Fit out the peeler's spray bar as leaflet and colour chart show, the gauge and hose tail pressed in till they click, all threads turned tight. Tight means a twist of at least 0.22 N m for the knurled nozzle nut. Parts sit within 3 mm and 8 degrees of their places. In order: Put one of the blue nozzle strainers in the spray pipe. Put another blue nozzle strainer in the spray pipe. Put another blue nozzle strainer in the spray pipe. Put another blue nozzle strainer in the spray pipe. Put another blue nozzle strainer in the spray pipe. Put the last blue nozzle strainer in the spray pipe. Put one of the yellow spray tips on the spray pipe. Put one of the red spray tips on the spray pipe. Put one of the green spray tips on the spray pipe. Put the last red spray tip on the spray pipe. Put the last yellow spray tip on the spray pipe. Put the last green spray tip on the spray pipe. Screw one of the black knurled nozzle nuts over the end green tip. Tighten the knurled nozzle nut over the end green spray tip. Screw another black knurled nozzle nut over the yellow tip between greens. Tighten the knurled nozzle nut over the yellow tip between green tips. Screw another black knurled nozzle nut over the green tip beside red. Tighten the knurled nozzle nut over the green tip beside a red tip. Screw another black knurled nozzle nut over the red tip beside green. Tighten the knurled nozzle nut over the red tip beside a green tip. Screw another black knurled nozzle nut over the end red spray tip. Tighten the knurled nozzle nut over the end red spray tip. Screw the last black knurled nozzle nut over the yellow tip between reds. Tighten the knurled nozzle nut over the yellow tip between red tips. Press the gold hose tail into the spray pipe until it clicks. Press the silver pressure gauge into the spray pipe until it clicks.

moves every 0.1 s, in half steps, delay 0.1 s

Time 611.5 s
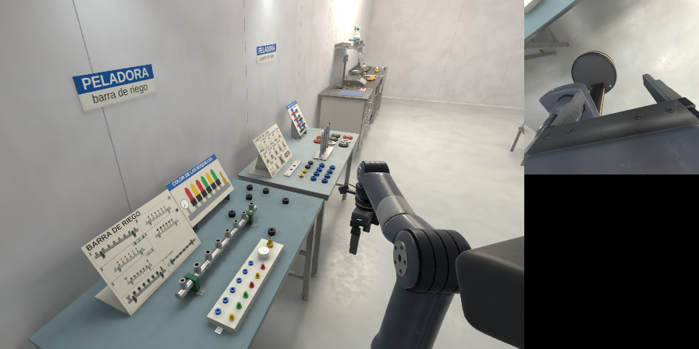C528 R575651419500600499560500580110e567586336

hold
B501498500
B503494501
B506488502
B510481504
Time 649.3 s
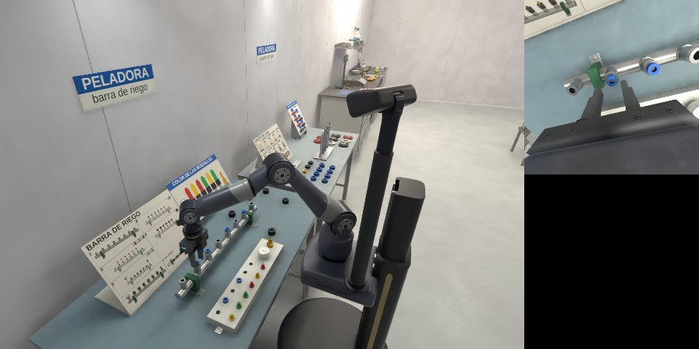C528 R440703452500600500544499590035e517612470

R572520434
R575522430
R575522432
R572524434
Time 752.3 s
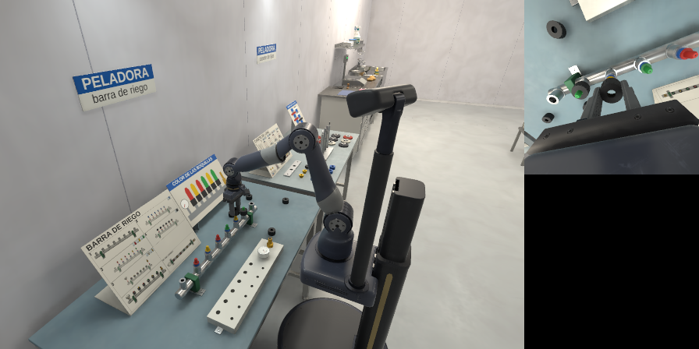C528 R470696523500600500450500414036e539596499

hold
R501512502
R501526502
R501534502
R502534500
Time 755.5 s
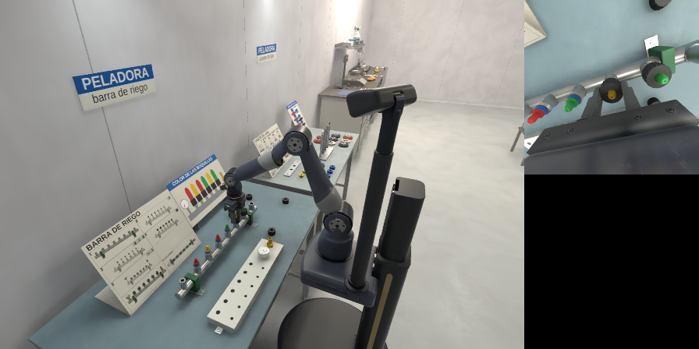C528 R470708523500600501566499575035e534599501

R502500500498620501500
R502500500498616501500
R502500500498620501500
R502500500498618501500
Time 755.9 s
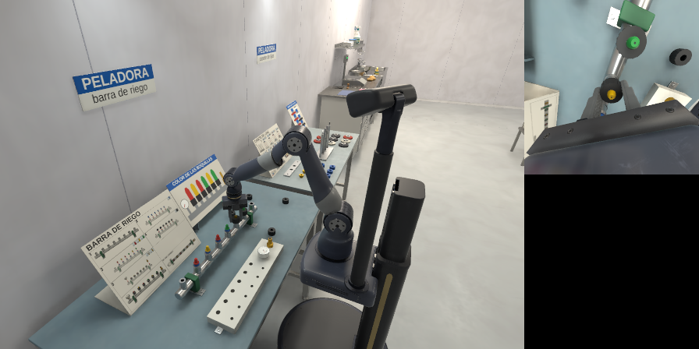C528 R470708523501600501600499507035e534599501

R502500500500616502500
R502500500500616502500
R502500500500618502500
R501500502500618502500
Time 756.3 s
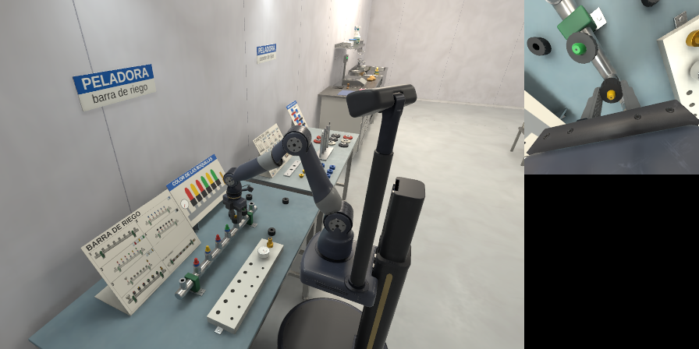C528 R470708523500600500569500428035e534599501

R501500502500614500500
R502500500500584500500
R502500500500552500510
R502500500500524500509
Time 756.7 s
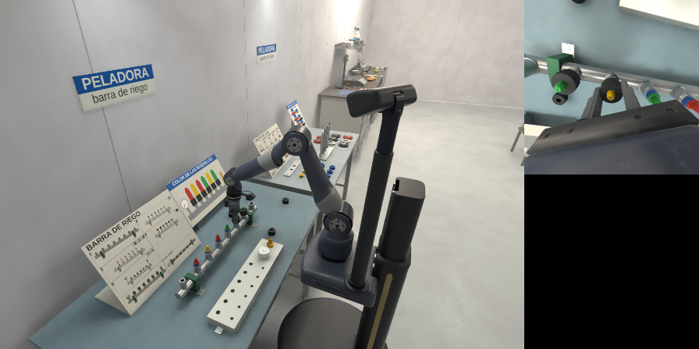C528 R470708524500600500498500400035e534599501

hold
R502498500
hold
hold
R502498500500450500500
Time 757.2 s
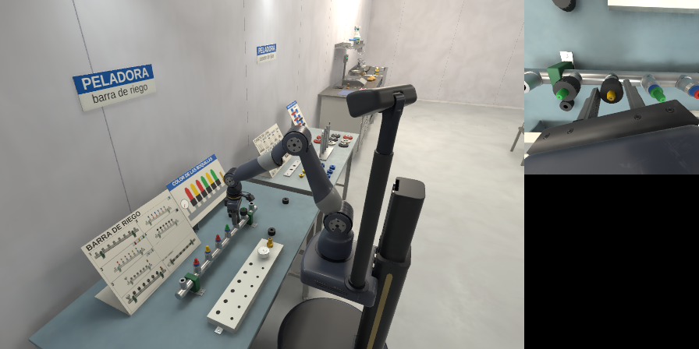C528 R470708524500600500487500401044e534599501

R504498501500400500500
R502498500500380500500
R502498500500380500500
R502498500500382500500
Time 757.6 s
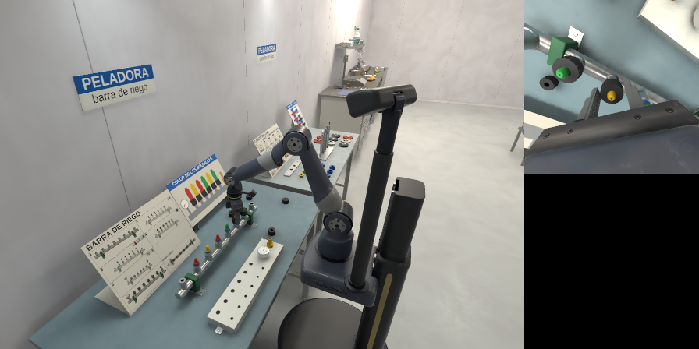C528 R470708524500600500544500410044e534599501

R502498500502380500500
R502500500502382500500
R502500500500378500500
R502500500500378500500
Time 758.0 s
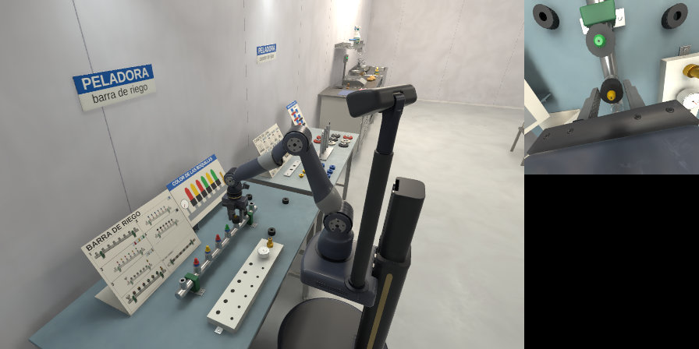C528 R470708524500600501597500477044e534599501

R502498500500380500500
R502498499500380500500
R502498500502380500500
R502498500502380500500
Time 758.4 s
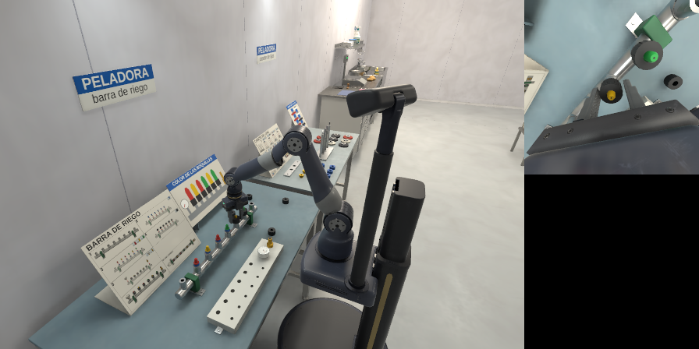C528 R470708524500600500578500562044e534599501

R502500500500382500500
R502500500500380500500
R502500500502378500500
R502498500502380500500
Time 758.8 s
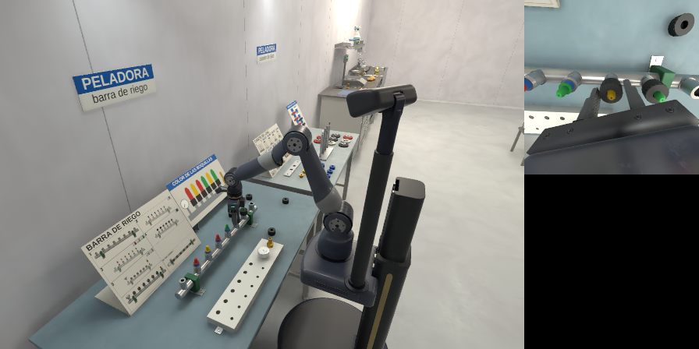C528 R470708524500600500500500600044e534599501

R502498500502378500500
R502498500502380500500
R502500500502384500500
R502500500500416500500
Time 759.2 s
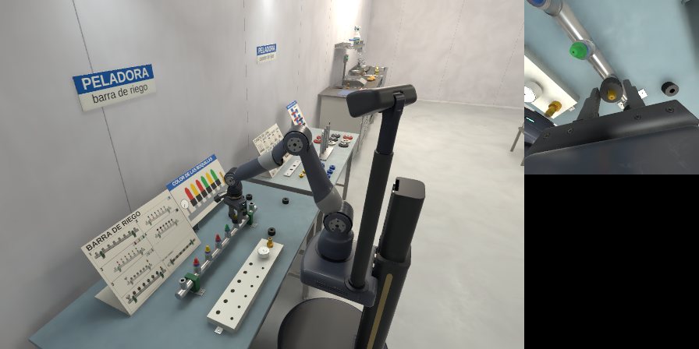C528 R470708524500600500421500562044e534598501

R502498500500450500484
R500498500500476500500
hold
hold
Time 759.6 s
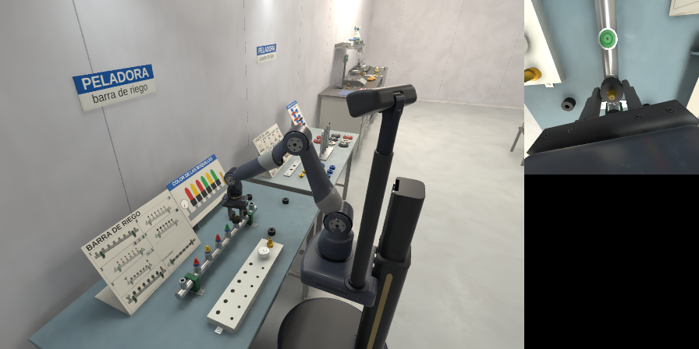C528 R470708524500600500402500522036e534599501

R502500499500508500500
R502500499500550500500
R502500499500596500490
R502500499498614500500
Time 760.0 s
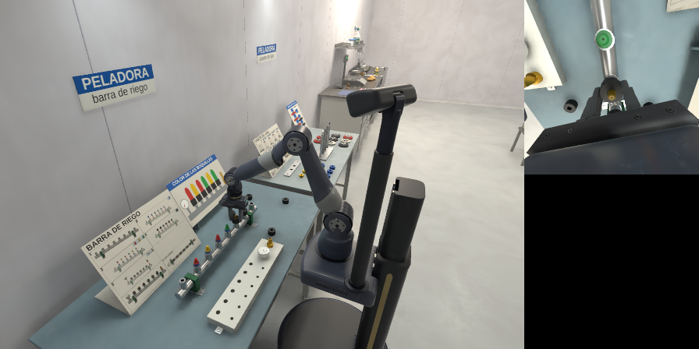C528 R470708524500600500407500537036e534599501

R502500500498618500500
R502500500498620500500
R502500500498622500500
R500500500498620501500
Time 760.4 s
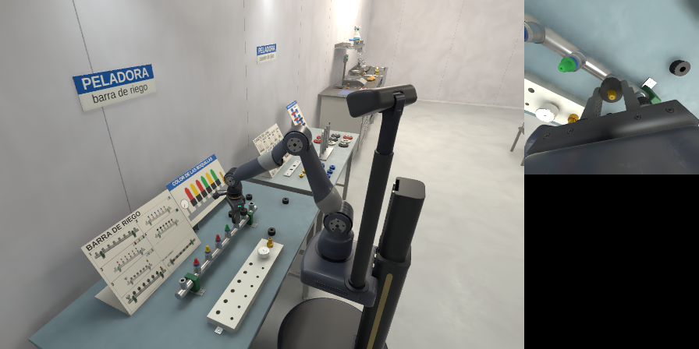C528 R470708524500600501468499595036e534599501

R500500500498620501500
R500500500498622501500
R501500502498622501500
R501500502498622501500
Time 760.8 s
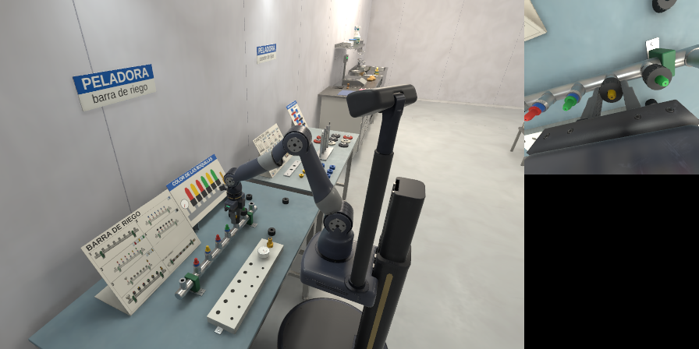C528 R470708523501600501554499584036e534599501

R501500502497622503500
R501500502497622503500
R501500502498620501500
R503500503500620502500
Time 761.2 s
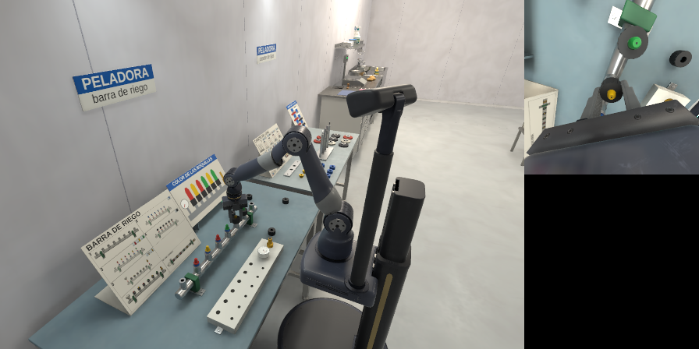C528 R470708523501600500600499510036e534599501

R503500503500622502500
R503500503500618502500
R503500503500620502500
R503500503500620502500
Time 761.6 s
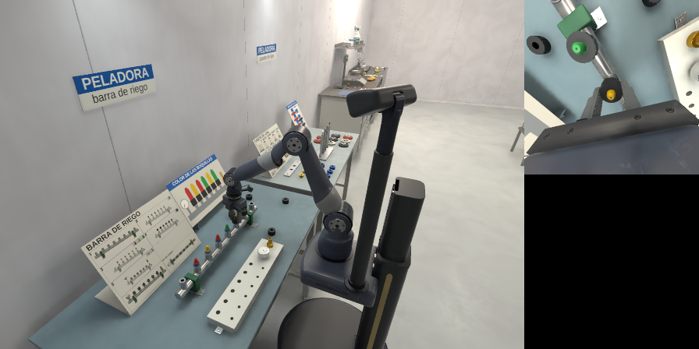C528 R470708523500600500570500428036e534599501

R503500503500614500500
R504500501500586500500
R504500501500552500510
R504500501500524500508
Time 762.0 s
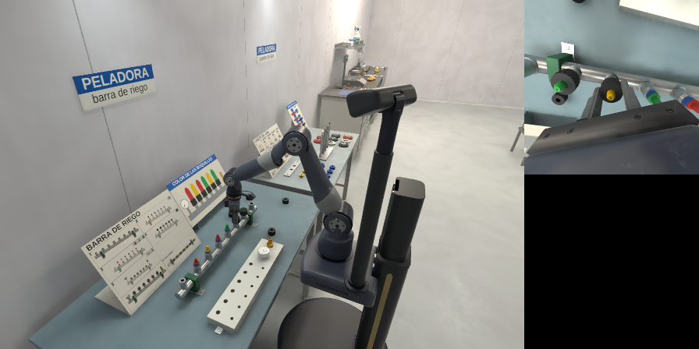C528 R470708524500600500498500400036e534599501

hold
hold
hold
hold
R502498500500450500500
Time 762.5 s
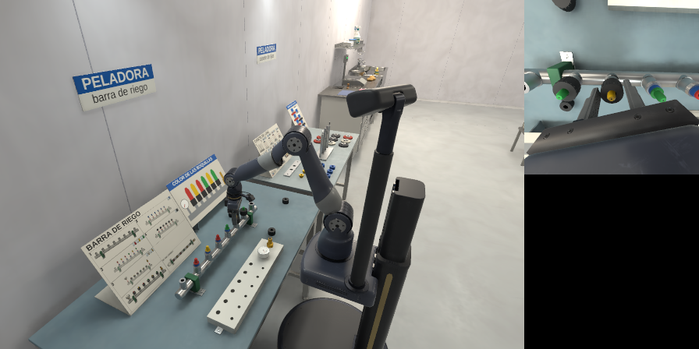C528 R470708524500600500487500401044e534599501

R502498500500400500500
R502498500500382500500
R502498500500382500500
R502500500500380500500
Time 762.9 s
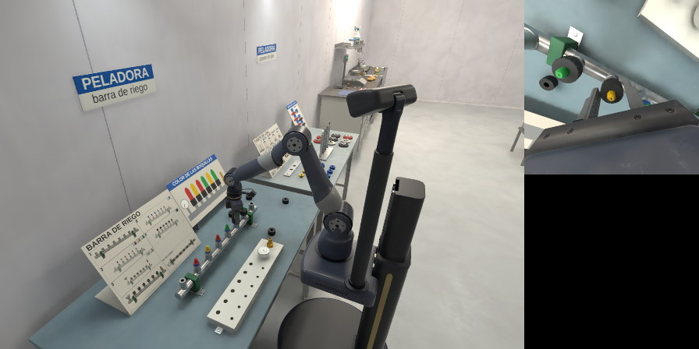C528 R470708524500600500544500410044e534599501

R502500500502380500500
R502498500502382500500
R502498500500380500500
R502500500500380500500
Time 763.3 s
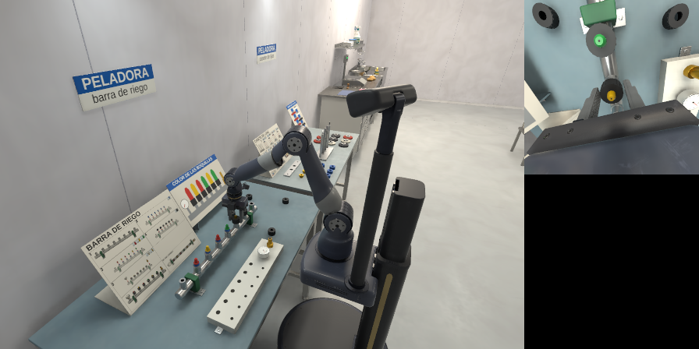C528 R470708524500600501598500478044e534599501

R502500500500382500500
R502498500500380500500
R502498500502382500500
R502500500502380500500
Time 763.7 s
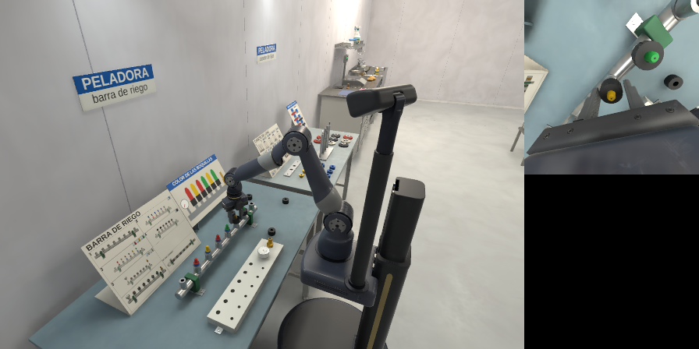C528 R470708524500600500578500562044e534599501

R502500499500380500500
R502498500500380500500
R502498500502378500500
R502498500502380500500
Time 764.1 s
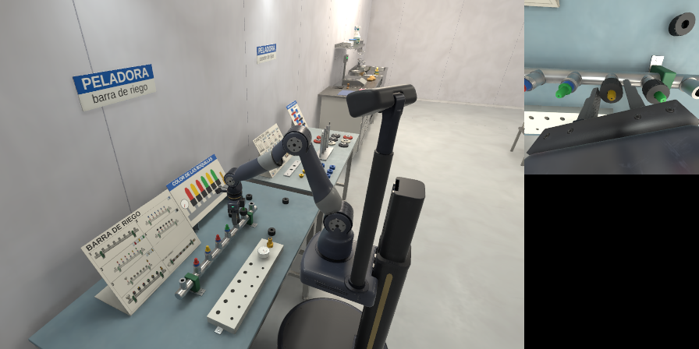C528 R470708524500600500489500599044e534599501

R502500500502382500500
R502500500502380500500
R502498500500384500500
R502498500500414500500
